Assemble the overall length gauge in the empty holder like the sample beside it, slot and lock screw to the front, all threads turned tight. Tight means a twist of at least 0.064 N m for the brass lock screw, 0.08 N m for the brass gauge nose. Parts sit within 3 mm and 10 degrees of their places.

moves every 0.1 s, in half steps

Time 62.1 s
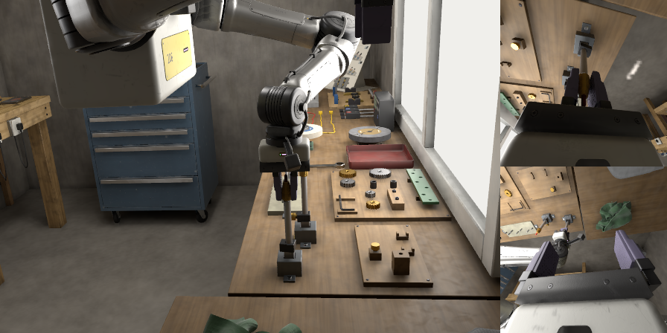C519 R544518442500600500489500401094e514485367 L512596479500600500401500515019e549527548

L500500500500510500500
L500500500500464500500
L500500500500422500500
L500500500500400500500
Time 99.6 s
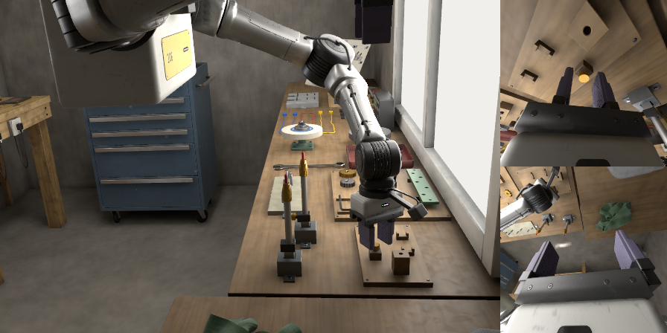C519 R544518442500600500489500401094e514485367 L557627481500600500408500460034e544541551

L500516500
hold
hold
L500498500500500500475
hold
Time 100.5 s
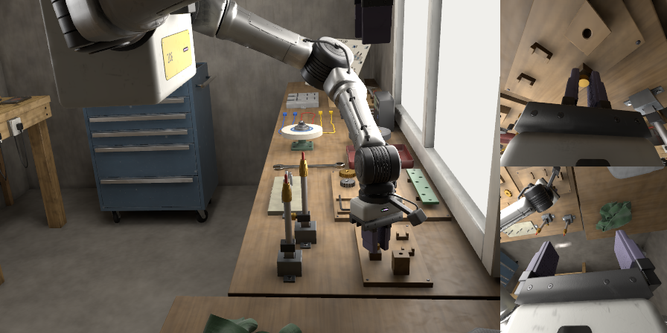C519 R544518442500600500489500401094e514485367 L557629481500600500408500460017e543542551

hold
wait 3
L500476500
L498448501497500499500e516464518
L494420500487500493500
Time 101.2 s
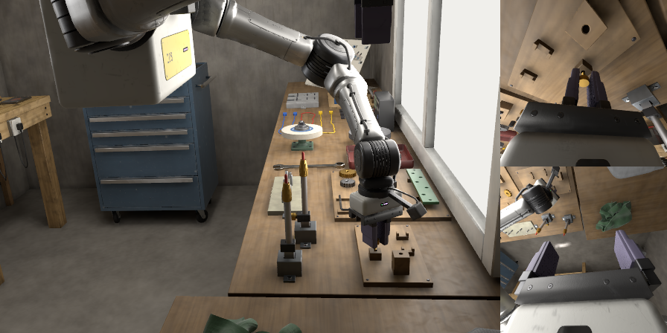C519 R544519442500600500489500401094e514485367 L557624481501600499408500460016e545539552

L484408501477500488500
L473402502464500480500
L466400500454498473500
L460404500448498468500
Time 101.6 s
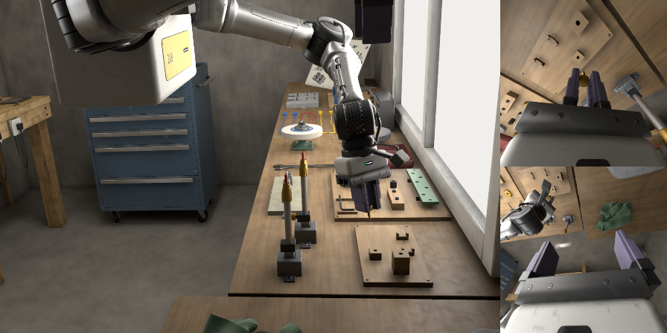C519 R544518442500600500489500401094e514485367 L552604481515596476409504459016e545530569

L456412501446498469500
L451426505449496470500
L448438508452492473500
L445452511456486474500
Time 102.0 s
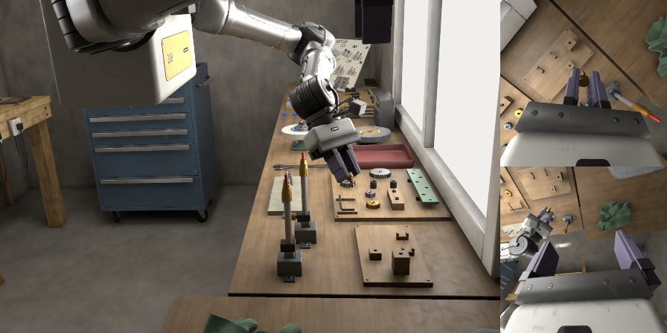C519 R544518442500600500489500401094e514485367 L542588482535576445412507454016e536536587

L443462513461482476500
L442474516464480478500
L439484519466478479500
L436494522471476482500
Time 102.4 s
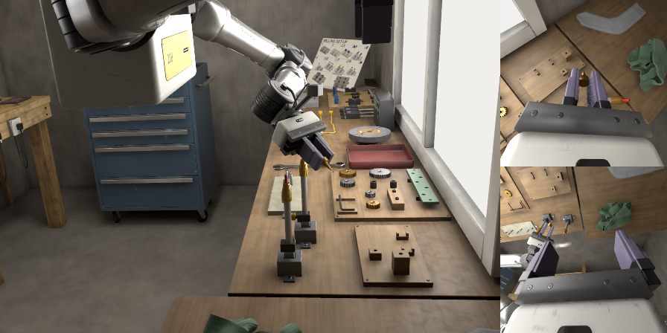C519 R544518442500600500489500401094e514485367 L530581486553553434420507441016e521551596

L434502523474472485500
L434510523475470487500
L433520521475468487500
L435532514479466486500
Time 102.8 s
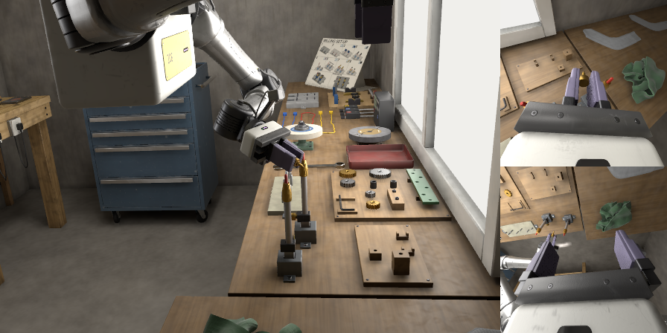C519 R544518442500600500489500401094e514485367 L517583491571536439435502424016e502566599

L439546506480464483500
L446566494481460481500
L452584486485458478500
L462598472491458478500
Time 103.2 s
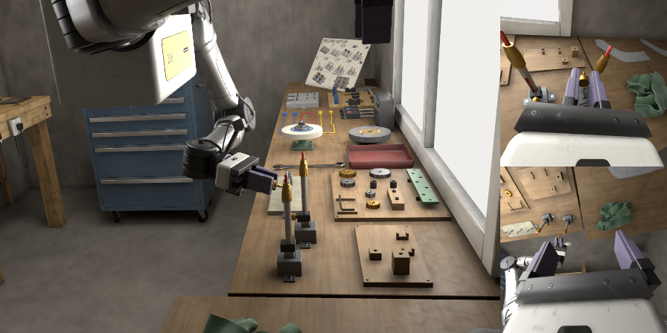C519 R544518442500600500489500401094e514485367 L505596490589518458458498409016e482581589

L472604465493458479500e434558395
L484598461496464480500e450546392
L489588464499470484500e459532402
L494572473503478489500
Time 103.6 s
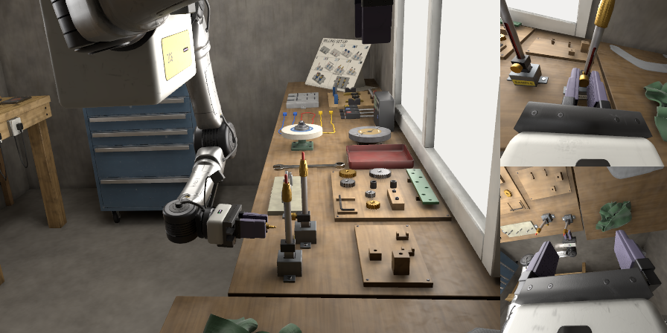C519 R544518442500600500489500401094e514485367 L500616483598503483483499402016e470591568

L498552480502484493500
L501528489501492497500
L501510496
hold
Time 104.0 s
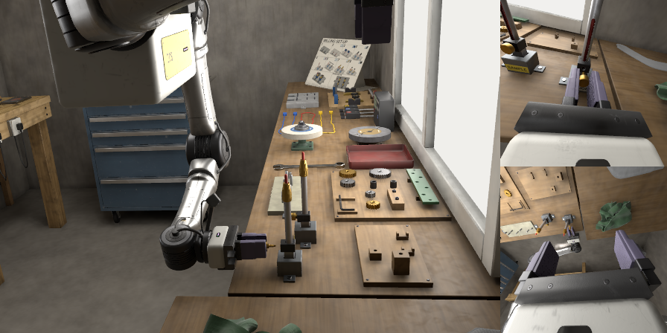C519 R544519442500600500489500401094e514485367 L500623480599500490490500401016e467593560

hold
hold
L504500499
L508500500500502500500
L512500498
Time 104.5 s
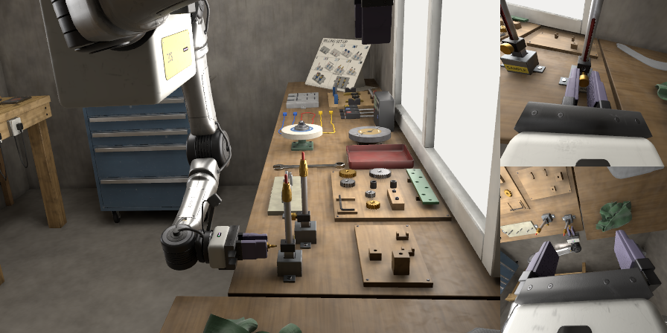C519 R544519442500600500489500401094e514485367 L501623480599500489489500401016e467593560

L511498501
L510498499
L510500499
L510500499
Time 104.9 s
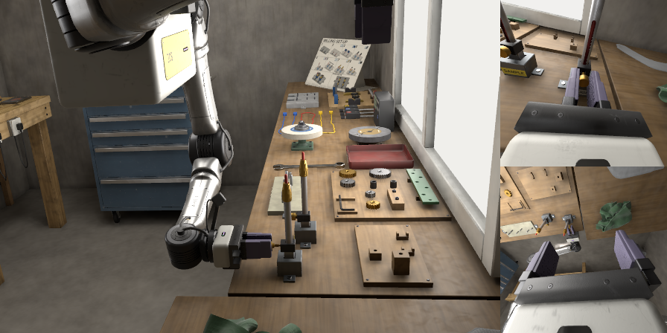C519 R544519442500600500489500401094e514485367 L503623480599500489489500401016e469593560

L510500499
L510500499
L508500500
L504500499
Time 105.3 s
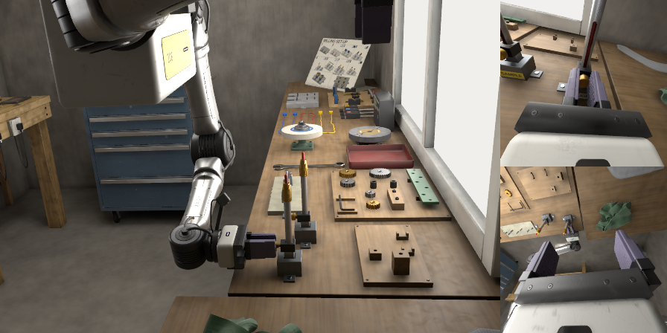C519 R544518442500600500489500401094e514485367 L505623479599500489489500401016e470593560

L502500499
hold
hold
hold
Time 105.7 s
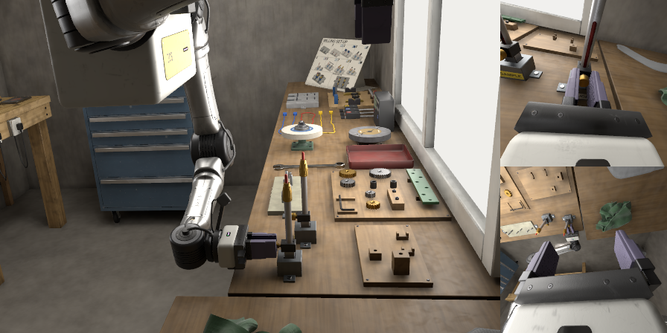C519 R544518442500600500489500401094e514485367 L505623479599500489489500401016e470593560

L500500500536504495500
L501500502573506492500e514498506
L501502502591504489500
L500502500589502489500
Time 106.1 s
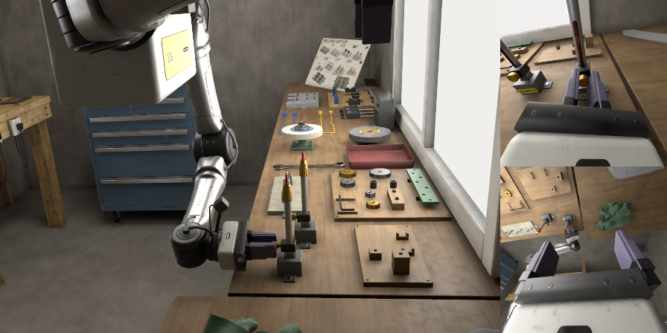C519 R544518442500600500489500401094e514485367 L505623480599500486487540409016e472592561

L500500500591500489500
L500500500591500489500e510500499
L500500500591500489500
L502500499587500490500
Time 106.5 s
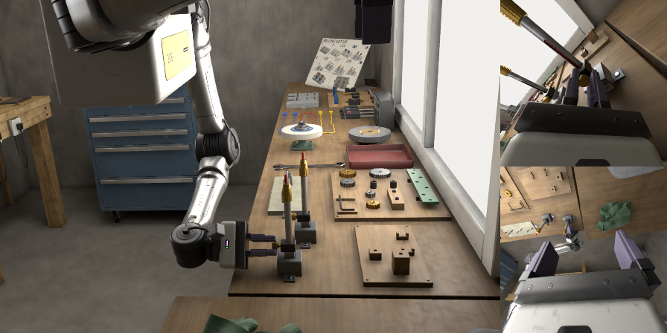C519 R544519442500600500489500401094e514485367 L505623480599500486493588452016e473592561

L500500500572500490500
L500500500554500492510
L500500500532500496508
L500500500508500500500
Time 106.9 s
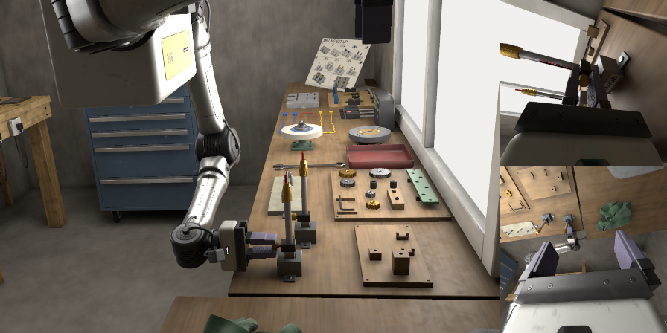C519 R544518442500600500489500401094e514485367 L505623480599500486499600491021e473592561

L500500500464500505500e504498499
L500500500424500511500
L502500499404500513500
L500500500399500513500
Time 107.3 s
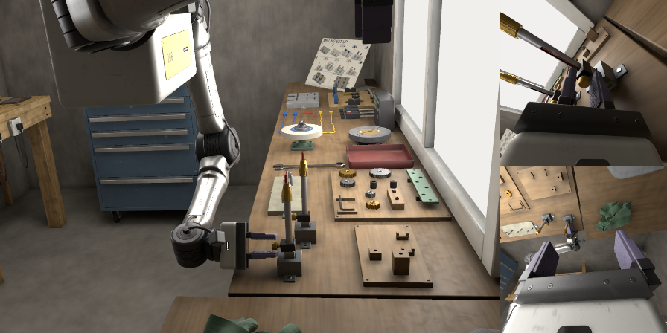C519 R544518442500600500489500401094e514485367 L505623479599500486493586450024e473592561

L500500500401500512500e494502500
L500500500400500514500
L500500500400500514500
L498500501399500513500e496500499
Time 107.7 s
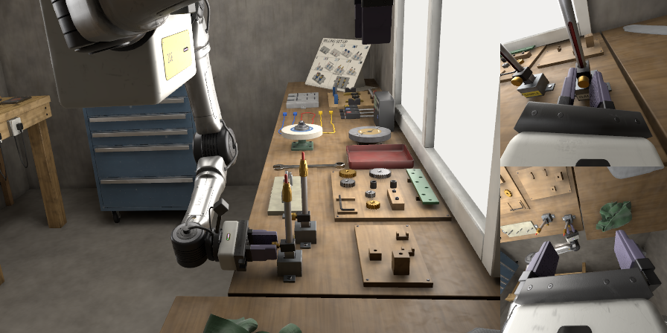C519 R544519442500600500489500401094e514485367 L505623480599500486487531406024e471593561

L500500500399500513500
L502500499399500513500
L500500500400500514500
L498500501400500514500e496502499
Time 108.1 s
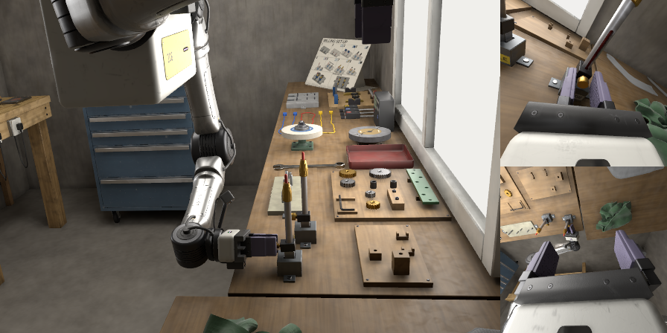C519 R544518442500600500489500401094e514485367 L506622480599499487487461409025e470593562

L498504494400502514500
L495508485400502514500
L495510478414504514500
L495512476435506512486e502502493
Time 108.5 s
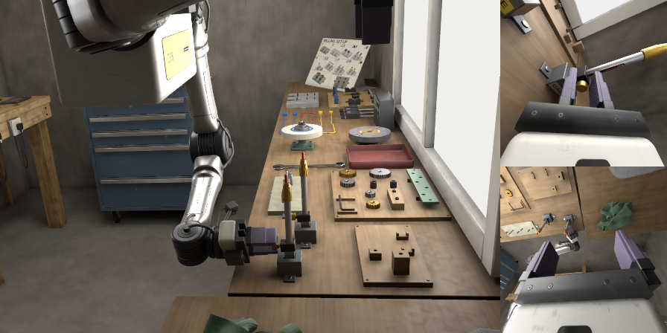C519 R544519443500600500489500401094e514485367 L506622482599498489493413452023e468593562

L496510480461506510500
L497508482485506507500
L497508482530504501500
L500502492573502492500
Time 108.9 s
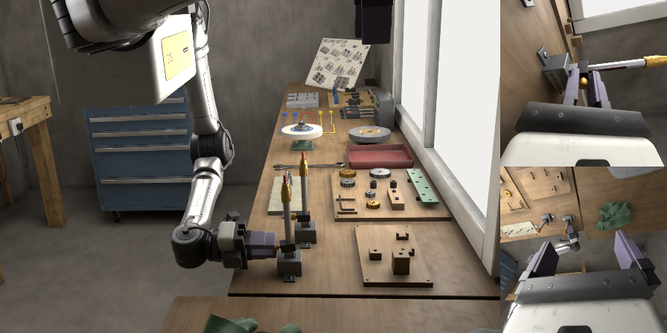C519 R544519442500600500489500401094e514485367 L505623479599499487494408460017e469593561

L503502501599500488500
L503502501603500487500e510498499
L504504501603500487500
L505504503605500488500
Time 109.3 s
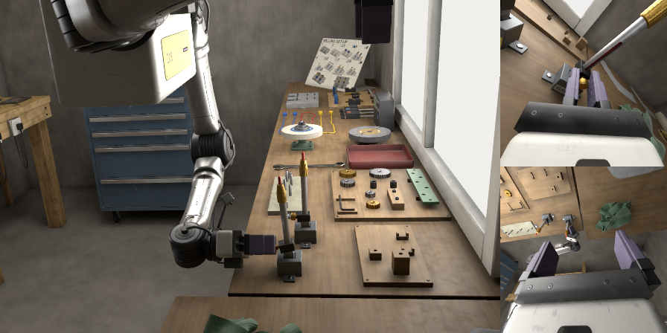C519 R544518442500600500489500401094e514485367 L505622479599499486488456411016e470593561

L505506503605500488500
L505506503605500488500e513498500
L506508505605500486500
L506508505605500486500
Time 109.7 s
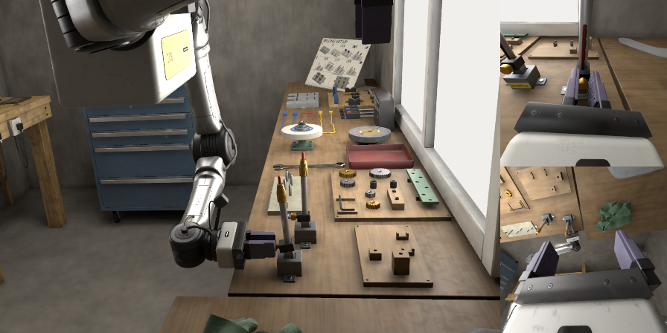C519 R544518442500600500489500401094e514485367 L505622479599499486487527405017e471593560

L506506505605500488500
L506506505605500488500e513498502
L505506503603500489500
L503504503601500487500
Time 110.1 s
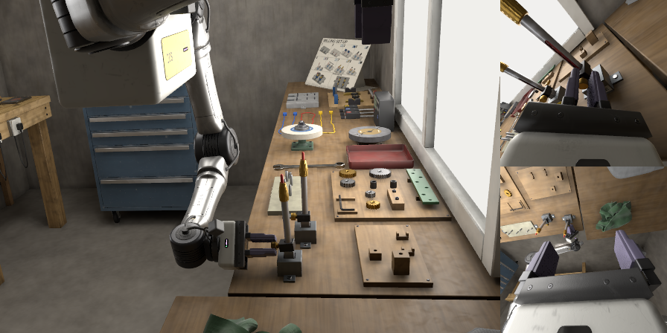C519 R544519442500600500489500401094e514485367 L505622479599499486493584447016e473592560

L503502503583500491500
L501502504563500493510e510498499
L501500502536498495508
L501500502518498497500
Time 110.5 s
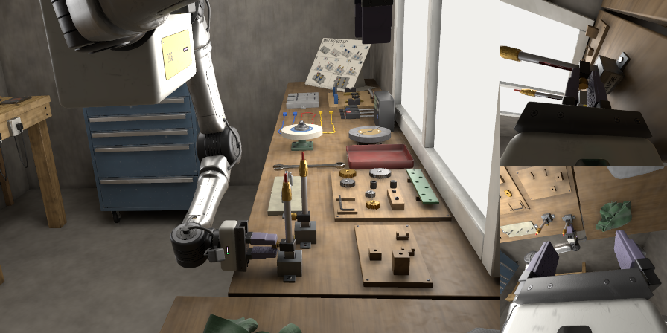C519 R544518442500600500489500401094e514485367 L505623479599500486499600490016e474592560

hold
L500500500502500499500
L500500500
hold
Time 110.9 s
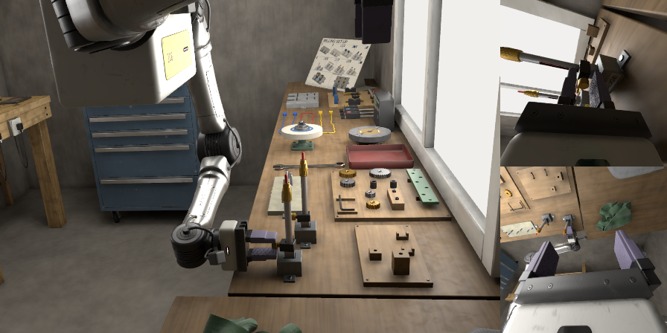C519 R544518442500600500489500401094e514485367 L505623479599500486499600493024e474592560

hold
hold
hold
L500500500460500506500
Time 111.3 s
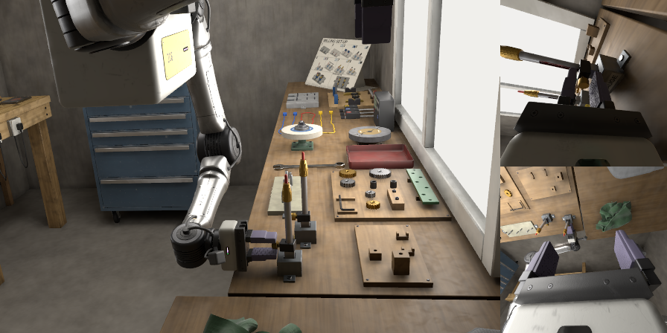C519 R544518442500600500489500401094e514485367 L505623480599500486499600493024e474592560

L500500500419500510500
L500500500401500512500
L500500500399500513500e496502501
L500500500400500514500
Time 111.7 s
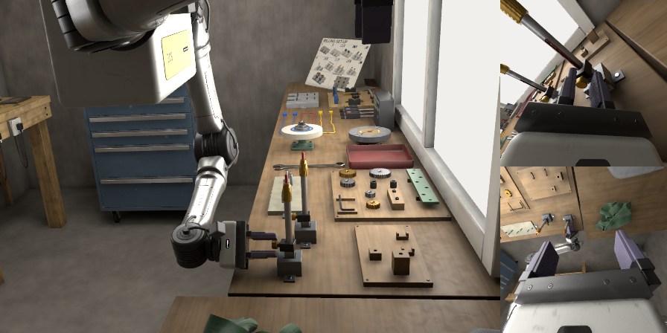C519 R544519442500600500489500401094e514485367 L505623480599500486491576436024e472592561

L500500500399500513500
L498500501399500513500
L499500498399500513500e497500499
L502500499399500513500
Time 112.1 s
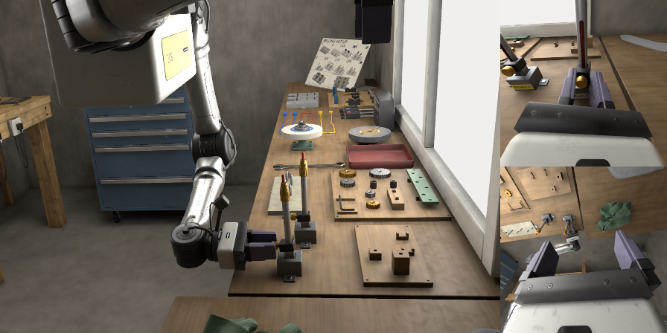C519 R544518442500600500489500401094e514485367 L505623480599500486487514402024e471593561

L502500499399500513500
L498502501399500513500
L498502501400500514500e496500501
L498504494400502514500
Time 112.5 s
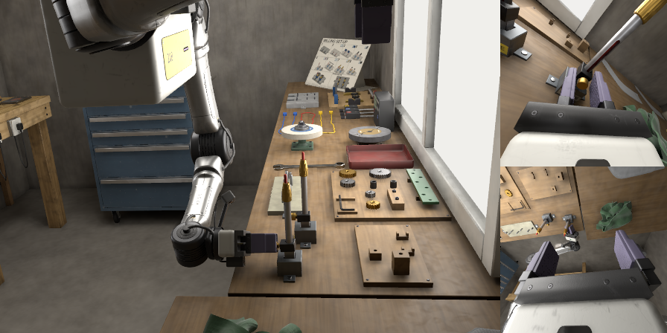C519 R544519443500600500489500401094e514485367 L506622481599499488489445417025e469593562

L498508486400504514500
L495512478414506514500
L497512478435506514486
L496510480461506510500
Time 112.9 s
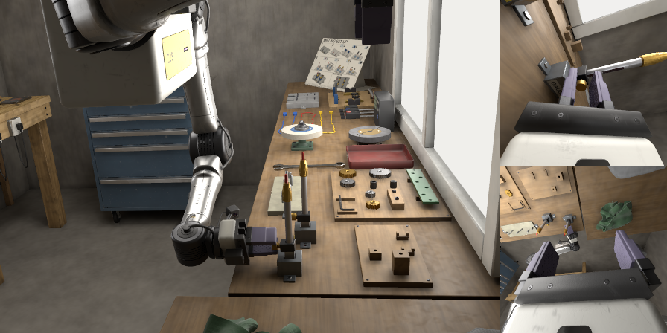C519 R544519443500600500489500401094e514485367 L506622482599498488494408460023e468593562

L495508478485506507500e506500494
L496508480530504501500e510500493
L500502492573502492500
L503502501597500489500
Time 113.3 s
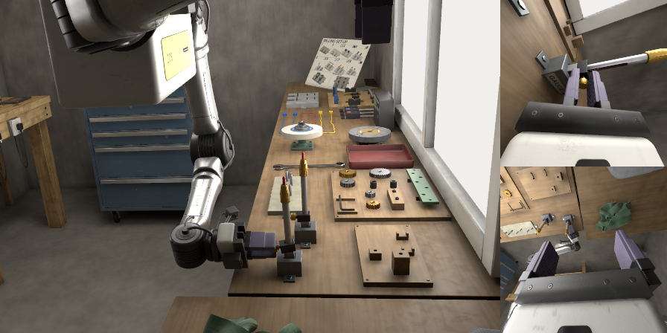C519 R544519442500600500489500401094e514485367 L505622479599500486492416446016e469593561

L503502501603500487500
L504504501605500486500e510498499
L504504501605500486500
L505506503605500488500
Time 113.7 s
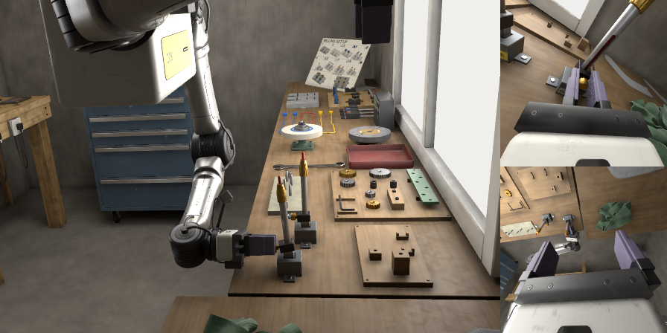C519 R544518442500600500489500401094e514485367 L505622479599499487487473405017e470593561

L505506503603500489500e511500501
L506508505605500488500
L506508505605500488500
L506506505605500488500
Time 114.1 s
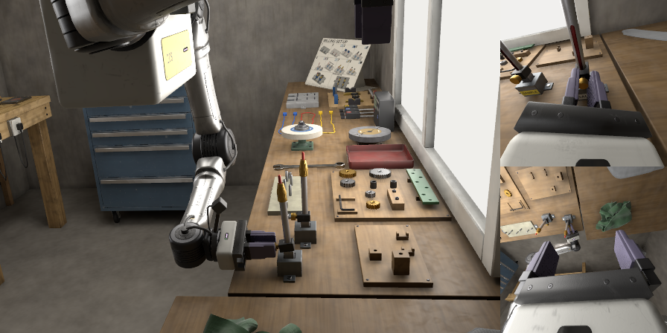C519 R544519442500600500489500401094e514485367 L505622479599499486488544411017e471593561

L506506505603500489500e513498500
L503504503603500487500
L503504503601500487500
L503502503585500490500
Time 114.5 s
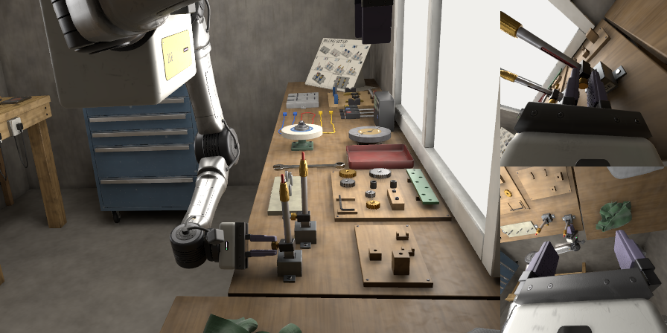C519 R544518442500600500489500401094e514485367 L505623479599500486495593462016e473592560

L503502503563500493510
L501500502536500495508e508498498
L501500502510498499500
L500500500466498504500
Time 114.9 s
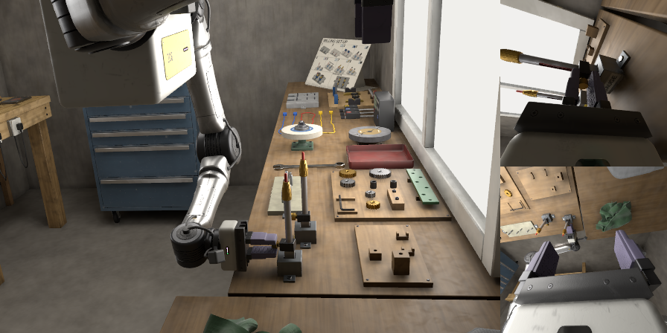C519 R544518442500600500489500401094e514485367 L505623480599500486498600491017e474592560

L500500500425500509500
L499504496404502513500
L497506490396502516500e496502499
L496508489396502516500e497502497
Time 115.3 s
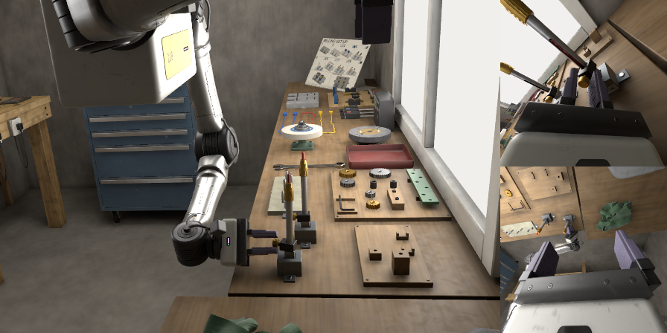C519 R544519442500600500489500401094e514485367 L506622481599499488493577437021e472592561

L496510489396504516500e495502497
L496508487394504516500e491502499
L496506487394504516500e491502499
L498502492396502516500e494500500
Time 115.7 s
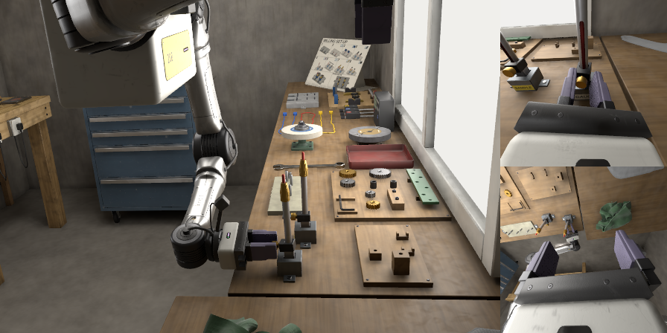C519 R544519442500600500489500401094e514485367 L505623479599499487487514402024e471593561

L501502502400502514500e495500504
L501500502400502514500
L498500501399500513500
L498504494398502515500e495500497
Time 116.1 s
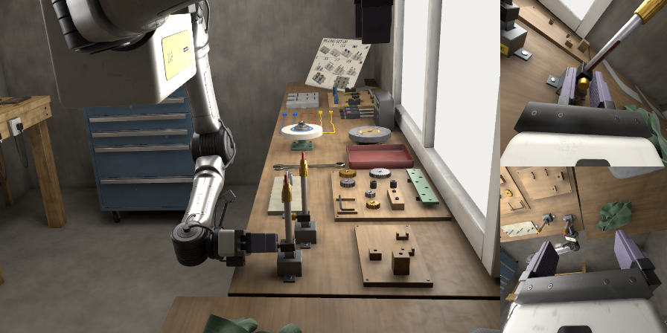C519 R544518443500600500489500401094e514485367 L506622481599499487489445417025e469593562

L497508484400504514500
L495512476414506514500
L495512476435504512486
L496510480459504511500
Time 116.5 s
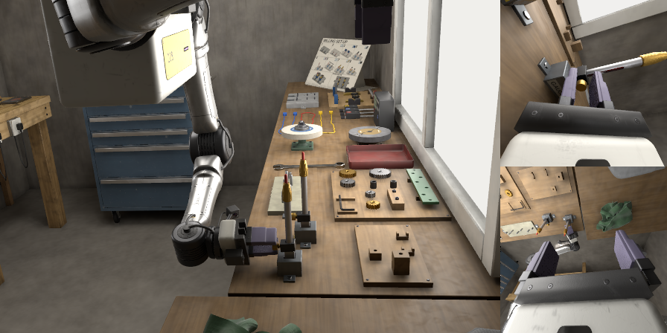C519 R544519443500600500489500401094e514485367 L506622482599498489493408460023e468593562

L496508480480506508500
L498502488491504505500
hold
hold
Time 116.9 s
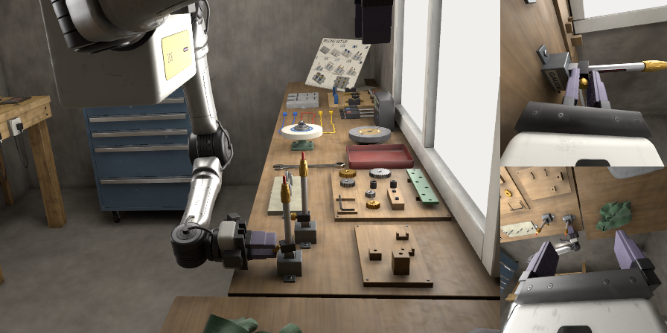C519 R544518442500600500489500401094e514485367 L505623480599500487496405470016e468593561

hold
L500502500
hold
hold
L500502500541500496500e508500500
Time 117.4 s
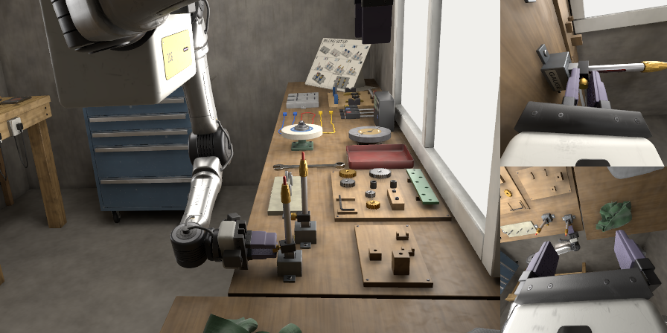C519 R544518442500600500489500401094e514485367 L505623480599500486496405470016e468593561

L500502500581500490500
L500502500601500487500
L503504501603500487500
L503504501603500487500e510500499
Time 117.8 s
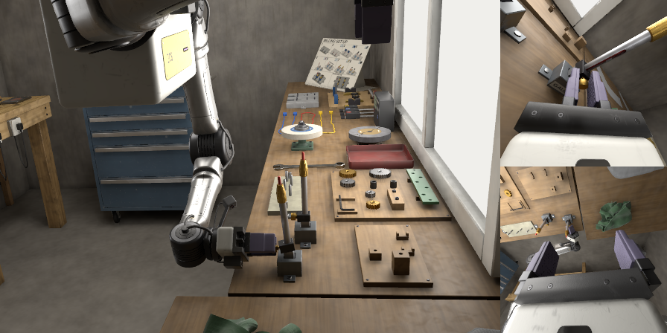C519 R544518442500600500489500401094e514485367 L505622479599500486489441420017e469593561

L503506503605500486500
L503508503605500488500
L503508503605500488500
L504508505603500489500e513498500
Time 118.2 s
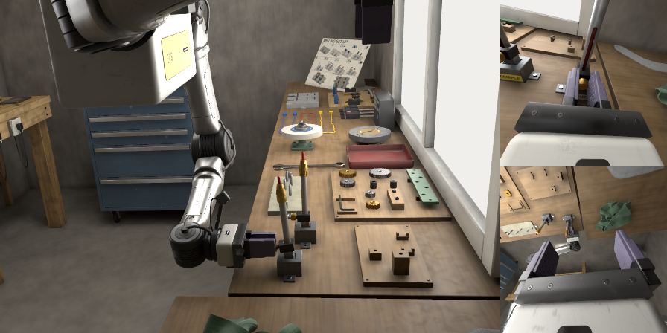C519 R544519442500600500489500401094e514485367 L505622479599499486487510401017e470593561

L504508505603500489500
L504508505603500489500
L504508505603500489500
L503506503605500488500e511498501
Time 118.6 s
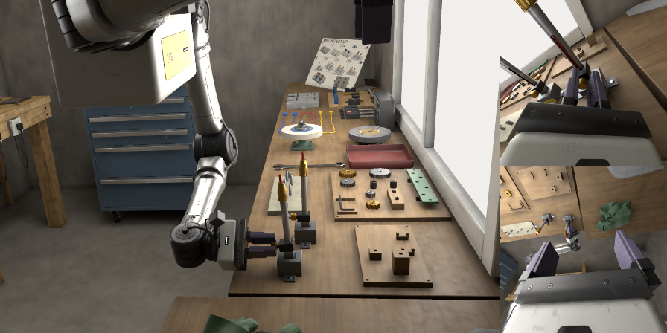C519 R544519442500600500489500401094e514485367 L505622479599500486491573432017e472593561

L503504503601500487500
L503502503582500489500
L501502504560498492510
L501500502536498495508
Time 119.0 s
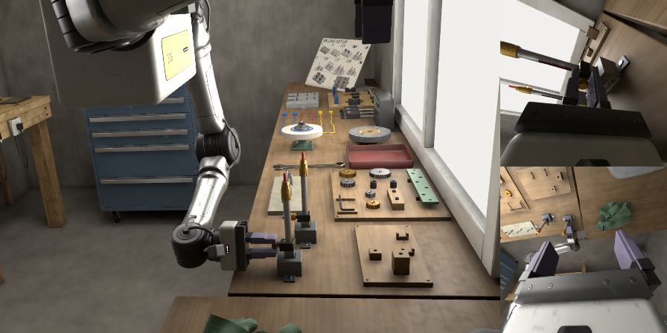C519 R544518442500600500489500401094e514485367 L505623479599500486498599485016e473592561

L500500500512500498500
L500500500466500506500
L500500500424500511500e498500501
L500500500404500513500
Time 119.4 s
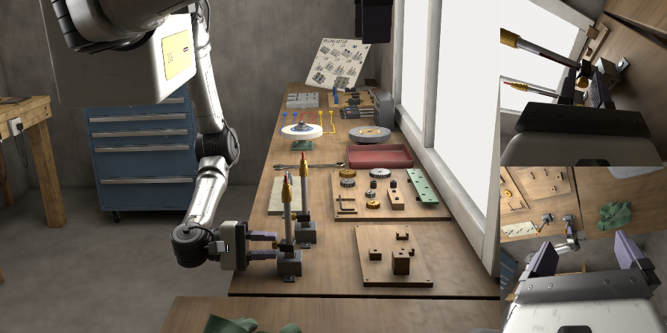C519 R544518442500600500489500401094e514485367 L505623480599500486495594466024e473592561

L500500500401500512500
L498500501399500513500e494500500
L499502496397500513500
L501500496399500513500
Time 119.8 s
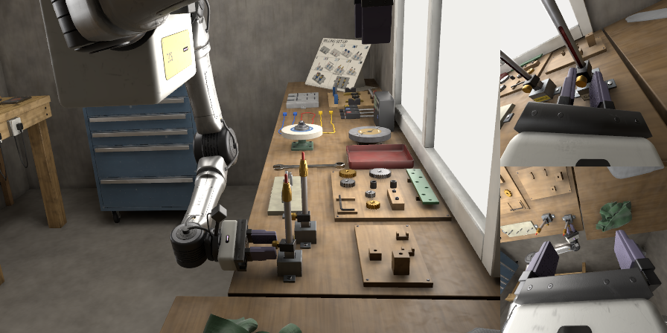C519 R544518442500600500489500401094e514485367 L505623479599500486488548413024e472592561

L500502500400500514500
L500500500400500514500e497502503
L500500500399500513500
L500500500399500513500
